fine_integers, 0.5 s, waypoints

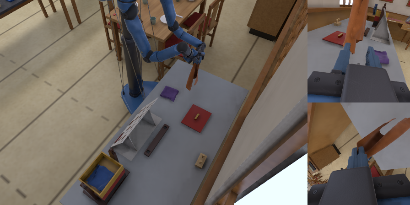R 555 -64 371, 36 50 -79, -38 -70 -61, 2. L 495 112 185, 26 -97 0, -97 -26 0, 36. Base. Camera 947 -1230 1531, -32 48 -82, 83 55 0
55542,-6364,37103,-24190,6491,-3111,176,49502,11186,18532,13972,-10708,13989,3593,0,0,0

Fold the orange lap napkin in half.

55882,-6303,37006,-24620,3735,-2168,131,49501,11194,18535,13998,-10726,13968,3593,-1,-5,-1
